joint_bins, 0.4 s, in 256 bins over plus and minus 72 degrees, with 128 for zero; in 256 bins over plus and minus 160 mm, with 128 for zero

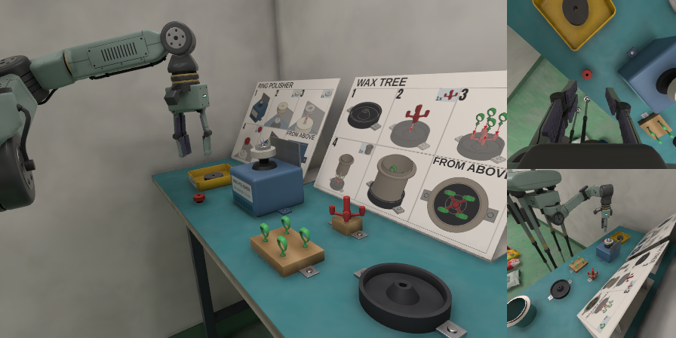R joints -80 108 74 113 67 97 108, 621 139 142, 0 0 -100, 57 -82 0, 48. Torso joints 592. Camera 267 -550 305, 58 76 -29, 77 -62 -10

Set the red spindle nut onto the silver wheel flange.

125 122 141 136 139 117 106 103 128
